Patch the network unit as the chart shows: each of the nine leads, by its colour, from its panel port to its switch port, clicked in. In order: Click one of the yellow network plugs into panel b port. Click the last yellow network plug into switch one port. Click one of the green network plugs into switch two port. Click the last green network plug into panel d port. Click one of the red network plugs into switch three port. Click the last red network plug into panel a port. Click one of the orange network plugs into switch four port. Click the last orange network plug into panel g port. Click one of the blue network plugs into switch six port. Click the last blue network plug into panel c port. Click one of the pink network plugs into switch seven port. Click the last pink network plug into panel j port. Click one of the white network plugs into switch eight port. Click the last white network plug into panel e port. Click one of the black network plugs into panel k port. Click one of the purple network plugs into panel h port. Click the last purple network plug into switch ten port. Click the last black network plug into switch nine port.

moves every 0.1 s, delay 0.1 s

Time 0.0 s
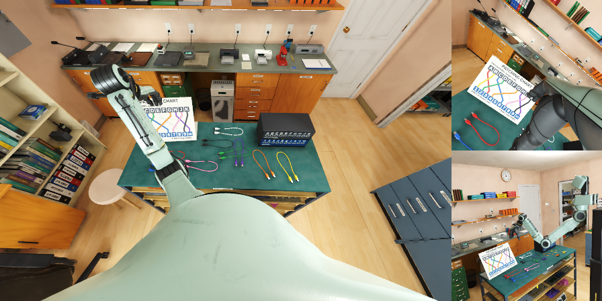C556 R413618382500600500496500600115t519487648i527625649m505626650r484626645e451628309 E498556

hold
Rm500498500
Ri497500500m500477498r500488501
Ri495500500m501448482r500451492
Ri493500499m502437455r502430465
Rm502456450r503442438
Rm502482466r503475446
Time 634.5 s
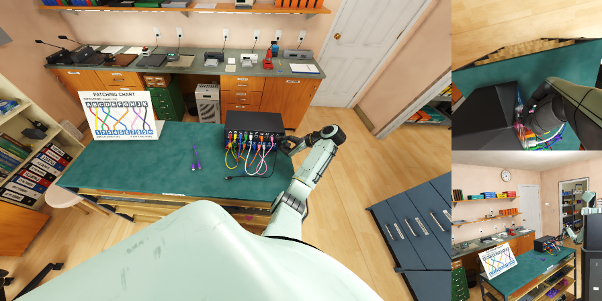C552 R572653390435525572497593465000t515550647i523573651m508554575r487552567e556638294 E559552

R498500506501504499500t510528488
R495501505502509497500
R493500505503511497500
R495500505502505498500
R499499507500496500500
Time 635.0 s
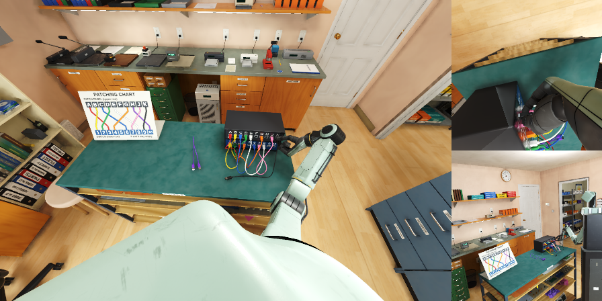C552 R572653390441526576496594465000t515551647i523573651m508554575r487552567e553640293 E559552

R502500508499491502500
R503501508499489502500
R501500507500495500500
R497500506501504498500
R495500505502509497500
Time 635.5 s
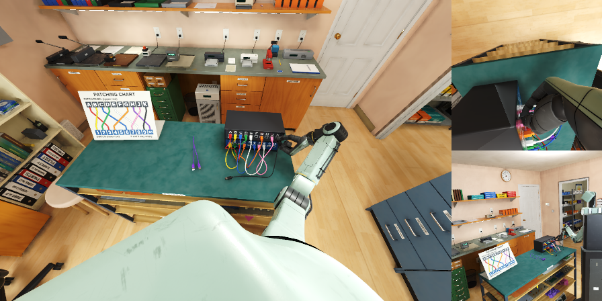C552 R573653390432525569497593463000t514551647i523573651m508554575r487552567e557635296 E559552

R493499505502511497500
R495500506501505499500t511527487i505464483
R499500507500496501500
R501500507500494501500
hold
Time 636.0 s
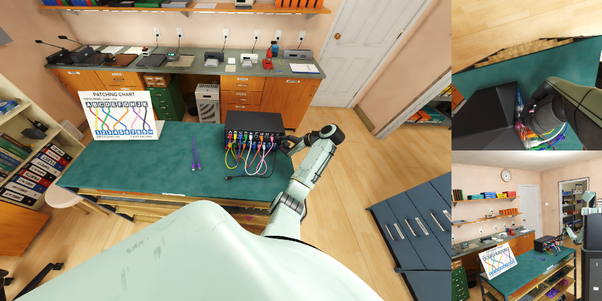C552 R572653390439526575496593464000t514551647i522573651m508554575r487552567e554639294 E559552

R498500506501499500500
hold
hold
hold
R498500507502500499500
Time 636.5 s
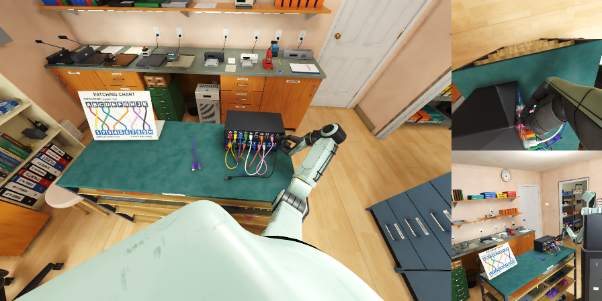C552 R572653390436526573496593464000t514551646i521573651m508554575r487552567e555638295 E559552

R497500507503502499500
R496499507504504499500t513527488
R496500507
R498501507503498500500
R501500507502493501500
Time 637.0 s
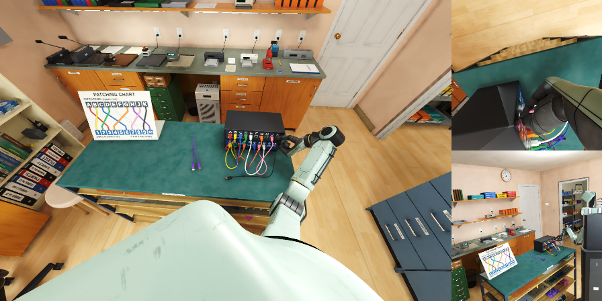C552 R572653390439523576496595468000t515550647i521573651m508554575r487552567e554641293 E559552

R503499506501489501500
R501499505501494500500
R498499504502504499500
R495499503503511498500
R492501503503513498500
